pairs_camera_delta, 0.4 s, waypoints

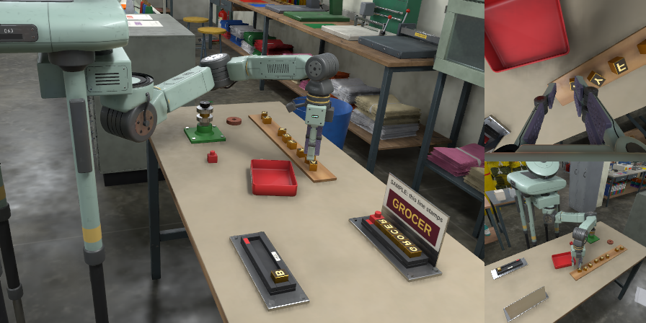R 200 -29 1345, -5 91 42, 22 -40 89, 32. Base. Camera 612, 5 -90 -42

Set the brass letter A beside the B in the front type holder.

position x=+6 y=+3 z=+27 rotation rx=+0.5 ry=-6.3 rz=-3.0 | base forward=+0 left=+0 turn_left=+0.0
